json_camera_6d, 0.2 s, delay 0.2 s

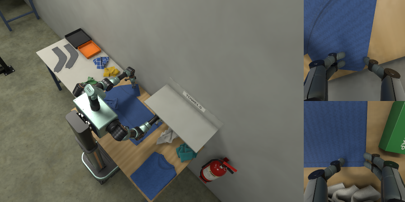R 76 219 2114, -13 52 85, 71 -55 44, 44, tips 0 -31 145, 12 30 147, -12 31 147. L -201 -177 2312, 7 55 83, -19 -81 56, 44, tips 0 31 146, 12 -30 146, -12 -30 146. Base. Camera 1944, 10 -50 -86
{"right": {"position": [0.076, 0.219, 2.114], "rotation": [-0.691, -0.658, 0.298, 0.711, -0.548, 0.441], "gripper": 0.044, "thumb": [0.000, -0.031, 0.145], "index": [0.012, 0.030, 0.147], "middle": [-0.012, 0.031, 0.147]}, "left": {"position": [-0.201, -0.177, 2.312], "rotation": [-0.980, 0.194, -0.048, -0.187, -0.810, 0.555], "gripper": 0.044, "thumb": [0.000, 0.031, 0.146], "index": [0.012, -0.030, 0.146], "middle": [-0.012, -0.030, 0.146]}, "base": [0.000, 0.000, 0.000]}

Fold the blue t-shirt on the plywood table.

{"right": {"position": [0.076, 0.220, 2.116], "rotation": [-0.691, -0.658, 0.298, 0.711, -0.547, 0.441], "gripper": 0.045, "thumb": [0.000, -0.031, 0.145], "index": [0.012, 0.030, 0.147], "middle": [-0.012, 0.031, 0.147]}, "left": {"position": [-0.202, -0.175, 2.312], "rotation": [-0.980, 0.193, -0.049, -0.187, -0.810, 0.555], "gripper": 0.044, "thumb": [0.000, 0.031, 0.145], "index": [0.012, -0.030, 0.146], "middle": [-0.012, -0.030, 0.146]}, "base": [0.000, 0.000, 0.000]}
